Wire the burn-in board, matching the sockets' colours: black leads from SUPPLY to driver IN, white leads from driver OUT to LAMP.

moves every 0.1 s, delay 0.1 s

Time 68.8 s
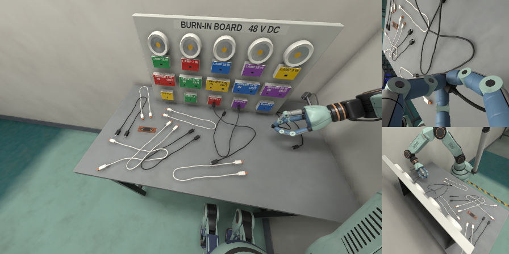C554 R588604330426565519557575467006t500492642i512503644m487503644e580522263 E510554

R501501513497526502500
R501504513497525502500
R501507513498525503500
R501508513498525503500
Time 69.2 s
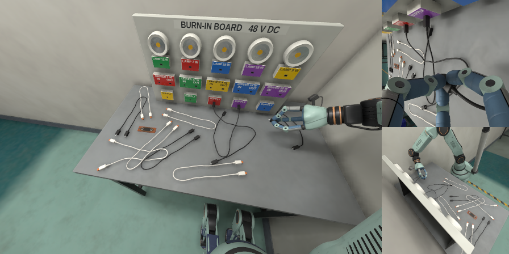C554 R589604337436564543537574444006t500492642i512503644m487503644e575518258 E510554

R501508513498526503500i482496490m521496489
R500508513499526503500
R500508512499526503500
R501508513499526504500i481496489
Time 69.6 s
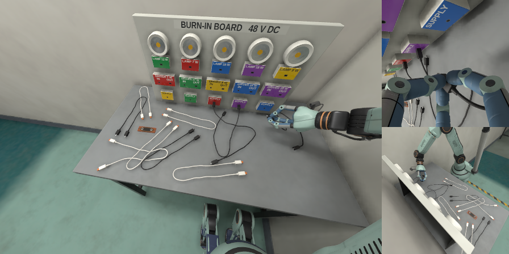C554 R590608343454563563509574433006t500492642i512503644m487503644e570514255 E510554

R501508513500525504500m521497488
R501508513499525504500
R500508513497525504500
R500508513495525505500
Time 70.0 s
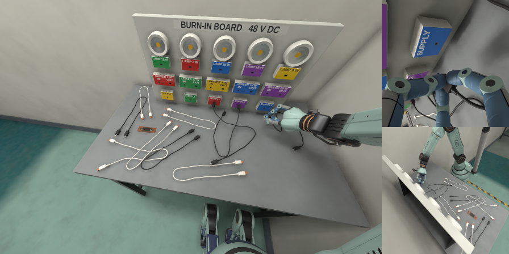C554 R591611348474562574482572433006t500492642i512503644m487503644e566513252 E510554

R501506512496521505500
R501505510498514502500
R500504507502508500500
R500503505506503498500
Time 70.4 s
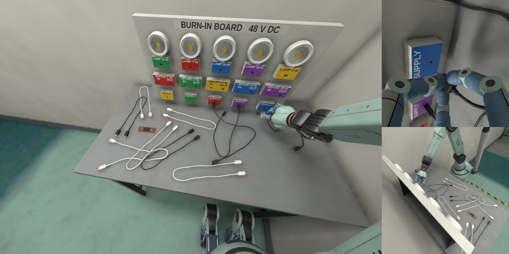C554 R592615354496566575455566440006t500492642i512503644m487503644e563512253 E510554

R501501502506501497500
R501500501503500498500
R500500500
hold
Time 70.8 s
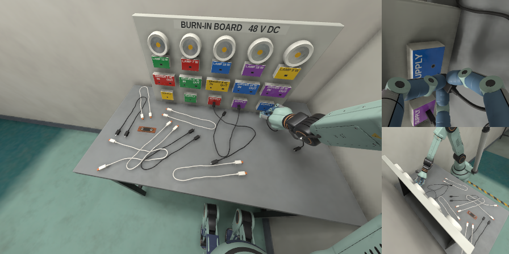C554 R592616355500561579455571446006t500492642i512503644m487503644e563513254 E510554

hold
R501500504495498502500t500510494i474492482m529492480
R502500507491497503500t500511493i472491480m530491478
R504500507495497500500i472491479m531491477
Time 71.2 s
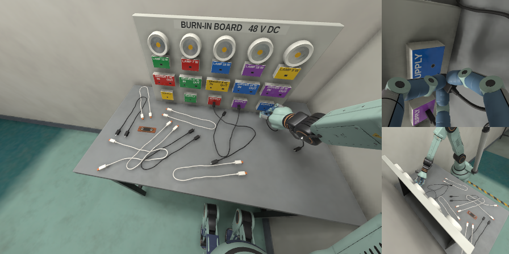C554 R592616356499561579456571445006t500492642i512503644m487503644e564513254 E510554

R504499506501497498500
R503499506503498498500i472491480
R502500505
R501500504t500510495
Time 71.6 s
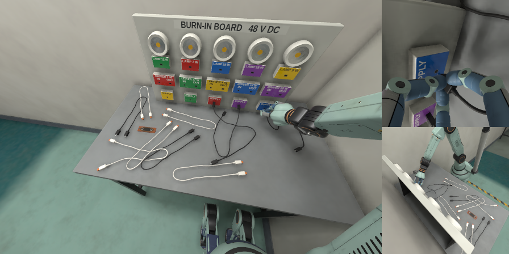C554 R593615359496565576459568440005t500493641i511503643m487503644e565514256 E510554

R500500504
R500500504
R501501504m532491476
R501502506t499509495
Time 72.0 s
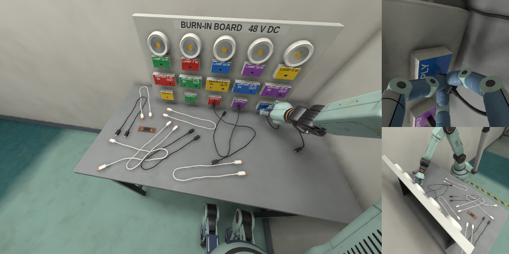C554 R594616361496564576459569440004t500494642i511503643m487503644e565515258 E510554

R501503509
R501503511t499508495i471490479m531491477
R501505513t500512491i475488481m527488480
R501505511i475488482
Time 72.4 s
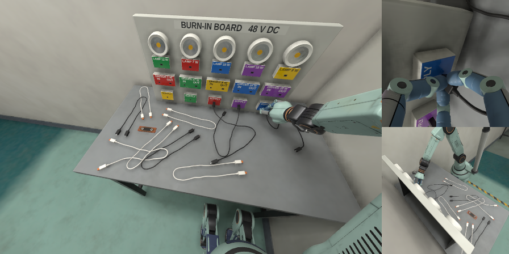C553 R594616363496564577459569440004t500495642i511504643m487504644e566515259 E510554

R502505513
hold
hold
R501504507t500508495i481489487m522490486
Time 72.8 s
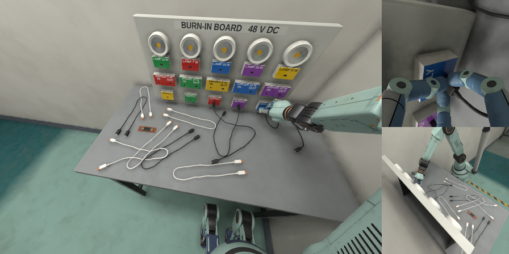C553 R594616364496564577459569440004t500496640i511506643m487505644e566516261 E510554

R500503503t500503499i493496497m508496497
R500502500t500499500i501500500m499501500
R500501497t500497499i502502500m498502500
R499500493t500498499
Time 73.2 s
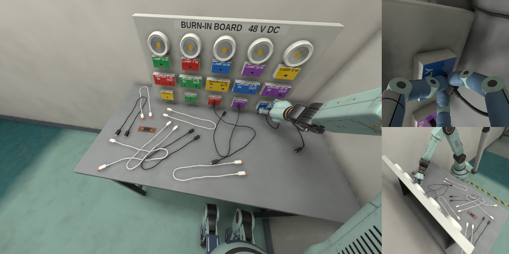C554 R594616363496564577459569440006t500495641i512505643m486505644e566515259 E510554

R499496488m500501500
R500488480
R500483476i499500500
R500488484t500493504i502501502m499502501
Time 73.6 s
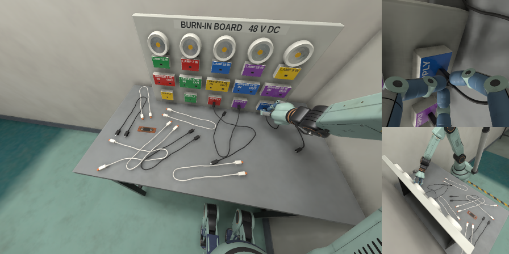C554 R594613357496564577459569440010t500493640i513507643m484506644e564513254 E510554

R500496495t500490506i503502503m498503502
Rt500490505i504503503m498503502
R500500500t500493503m498503502
R500499499i502502501m499502501
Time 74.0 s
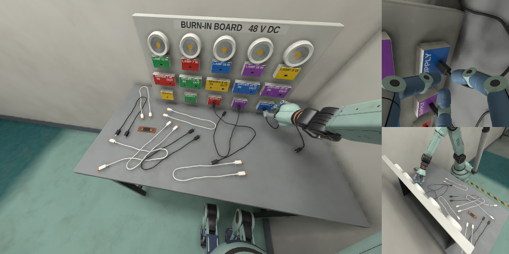C554 R594610353496564577459569440020t500484645i516509646m483509646e562511250 E510554

R500497496t500497501
R500494492500501500500i501501500
R499487485501502499500
R496482479502502498500i501500500
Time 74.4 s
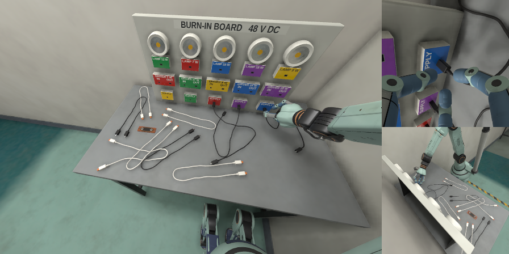C554 R594609351496564577458569441025t500479646i518511646m482510647e561510248 E510554

R484479477500501496500
R471480482498500494500
R460489495495500491500
R455501508492499490500
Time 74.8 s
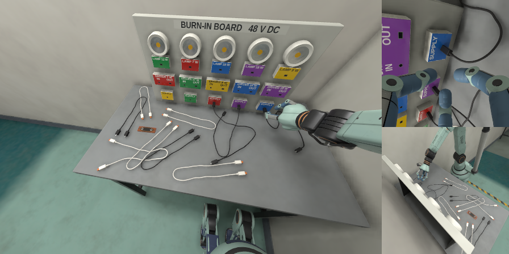C554 R587600343502564577462571442026t500479646i518511646m482510647e553506234 E510554

R453506517494499489500
R451507520498499488500m499500500
R449508519501499490500
R450509518504498492500
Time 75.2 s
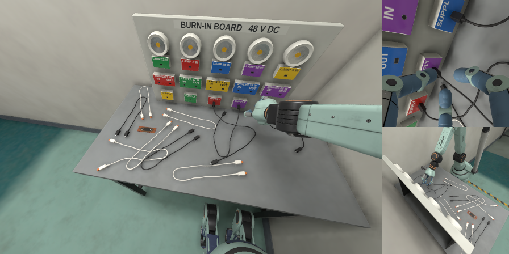C554 R567602348513568572475572436026t500479646i518511646m482510647e554506233 E510554

R454515518504497494500
R461523518504497497500
R474528515502498499500
R486529510499499499500
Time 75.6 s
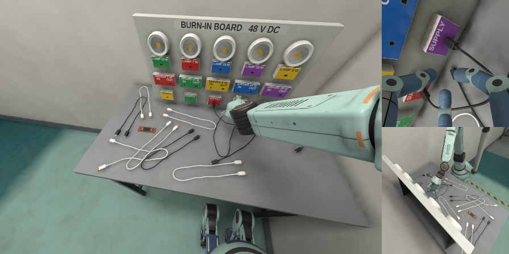C554 R549607355517564575484577438026t500479647i518511646m481510647e553509246 E510554

R495523506498500499500
R500515503498500500500
R501508501
hold
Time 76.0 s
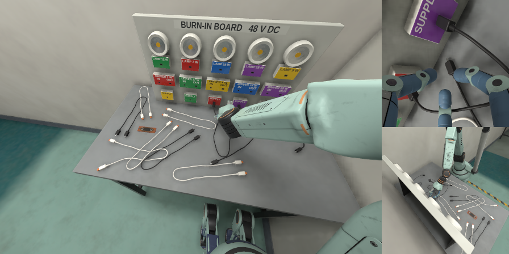C554 R544618359517564575485577438026t500479647i519511646m481510647e550513256 E510554

hold
hold
R501500504496502499500
R501502509493504498500
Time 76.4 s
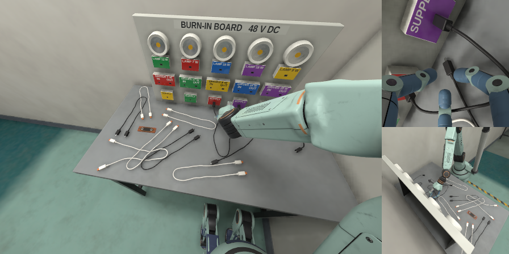C554 R544619359517565574485576437026t500479647i519511646m481510647e550513256 E510554

R501505514497507499500
R502507517502509500500
R503505515504507500500
R502504511504505500500
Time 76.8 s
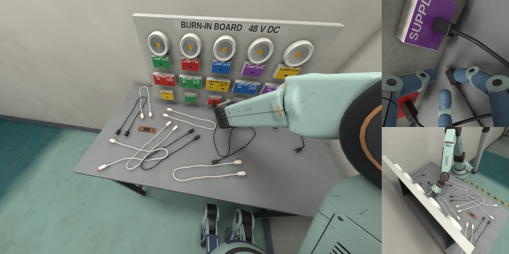C554 R545621365526567570479574436026t500479647i519511646m481510647e548516262 E510554

R501507506503503501500
R500511503m500501500
R501511501
R500508500m502500500
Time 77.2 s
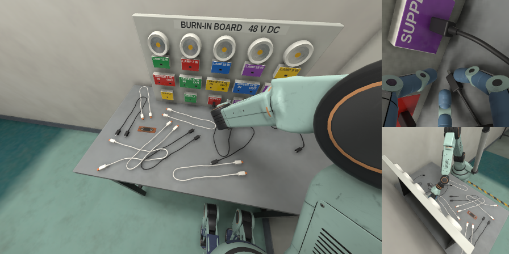C554 R546624367528565571476576440026t500479647i519511646m481510647e547519267 E510554

R500506500t500504499i495497498m506497498
R500506500t500504500i496498500m504498500
R500505500t500503499i496498499m504498498
R500503500t500506498i492496497m508497497
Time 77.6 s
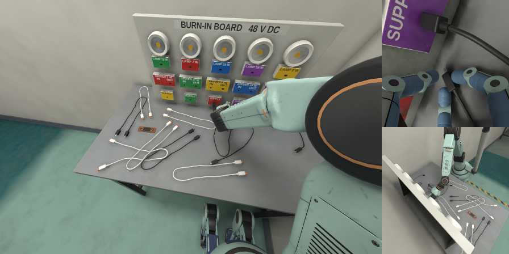C554 R546627367528565571476576440019t500482646i515509646m485507646e547520269 E510554

R500503500t500510496i488493494m513494494
R500503500t500510496i487493494m513494494
Ri487495494m513495494
Rt500504499i487496494m513497494
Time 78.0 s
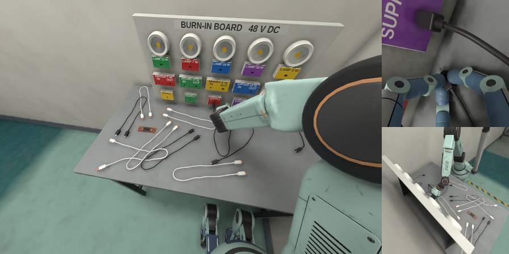C554 R546628367528565571476576440007t500491643i513504645m488502644e546521269 E510554

Ri486496494
Ri486496493m514497494
Rt500504498
R500497501i485496493
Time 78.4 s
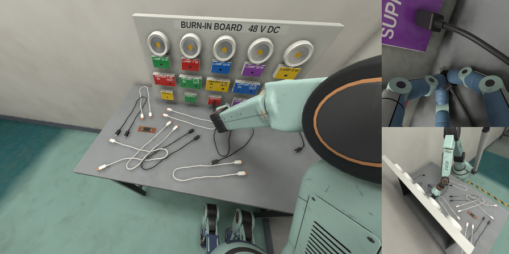C554 R546628367528565571476576440006t500492643i513504645m488502644e546521269 E510554

R500492501
R500488500t500504498m515497493
R500487500
R500492500i485495492
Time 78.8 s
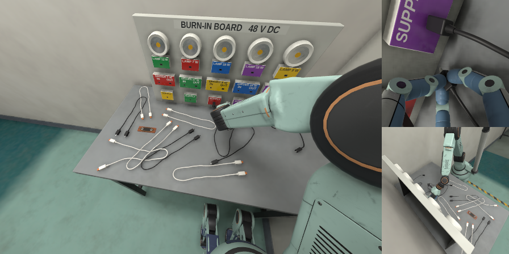C554 R546624367528565571476576440006t500493643i513504645m488502645e547519267 E510554

R500497500t500504498
hold
hold
R500497498t500506497i482494490m517495491
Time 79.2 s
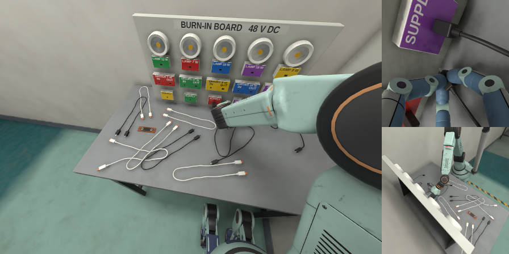C554 R546623368528565571476576440006t500493643i513503645m488502645e547518266 E510554

R500492496t500509495i479492488m520493489
R500484491m520493488
R501478486500500499500i478492487
R504471479499499498500m520493488
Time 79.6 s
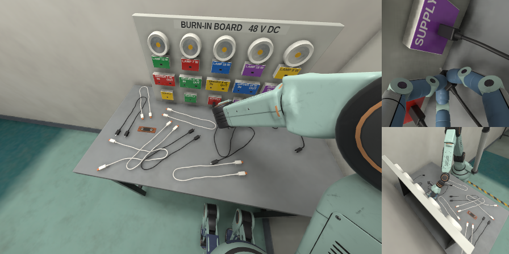C554 R546618365528565571477576440005t500494643i513503645m489502645e548516263 E510554

R507469473498497497500
R512471468496495494500
R517475466494494491500
R522479466494493489500
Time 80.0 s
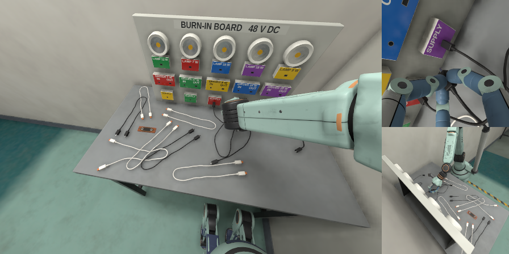C554 R549607354528565571483576437005t500494643i513503645m489502645e552509247 E510554

R526481467495492488500
R532480474495492487500
R536479484496493487500
R538479499497493487500
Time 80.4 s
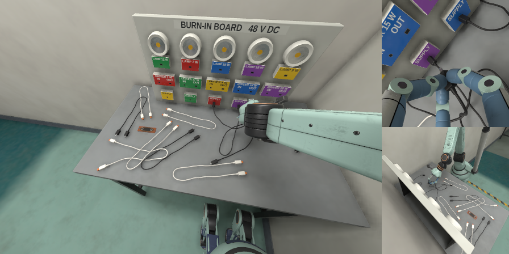C554 R562596340532565569507571430005t500494643i513503645m489502645e556505228 E510554

R539481511497492487500
R535490522497492488500
R530498529496493488500
R520505530496495491500
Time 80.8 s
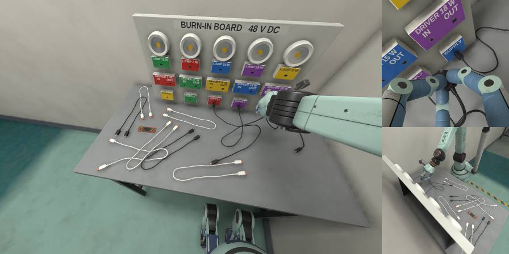C554 R579590346535562570528565429005t500494643i513503645m489502645e555505226 E510554

R513508526497497494500
R507507517501498497500
R502505510505499499500
R500503504505500499500
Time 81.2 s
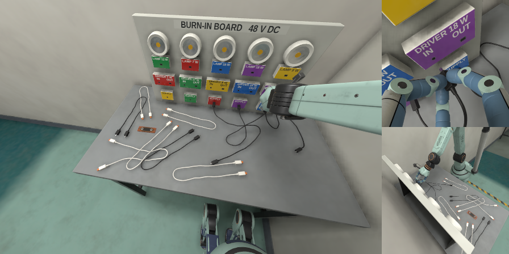C554 R584593356536561571536561429005t500494643i513503645m489502645e555507238 E510554

hold
hold
hold
R501499503496500501500t500515490i471488479m528489480
